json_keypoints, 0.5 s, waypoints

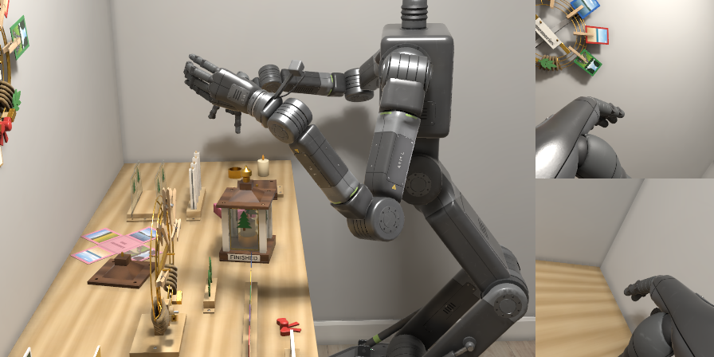R 578 -374 186, 33 3 -94, 83 -48 28, 96, tips 15 -12 123, 23 106 124, 6 106 125, -10 40 66, -21 39 60. L 416 353 492, 51 -84 18, -77 -54 -36, 96, tips 15 12 123, 21 -106 124, 4 -106 125, -13 -107 122, -28 -104 102. Base. Camera 44 1840 752, 17 -93 -32, -99 -17 -2
{"right": {"points": [538.1, -377.2, 299.2, 530.1, -345.9, 169.9, 626.2, -402.1, 202.3], "thumb": [15.1, -12.3, 123.0], "index": [23.2, 105.6, 124.3], "middle": [6.1, 106.3, 125.3], "ring": [-10.0, 39.8, 66.4], "little": [-21.1, 39.1, 59.7]}, "left": {"points": [355.0, 453.7, 471.1, 371.7, 321.5, 471.5, 460.5, 383.7, 512.8], "thumb": [15.0, 12.0, 123.1], "index": [21.1, -105.6, 124.2], "middle": [4.0, -106.2, 125.3], "ring": [-12.6, -106.9, 121.5], "little": [-28.1, -104.4, 102.2]}, "base": [0.0, 0.0, 0.000]}

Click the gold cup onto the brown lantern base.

{"right": {"points": [519.9, -405.9, 260.2, 505.3, -341.6, 144.4, 580.5, -429.9, 144.0], "thumb": [14.9, -12.0, 123.1], "index": [22.6, 105.6, 124.3], "middle": [5.5, 106.3, 125.3], "ring": [-10.1, 40.0, 66.5], "little": [-21.7, 38.8, 60.6]}, "left": {"points": [354.9, 453.8, 471.4, 371.6, 321.5, 471.8, 460.3, 383.7, 513.2]}}
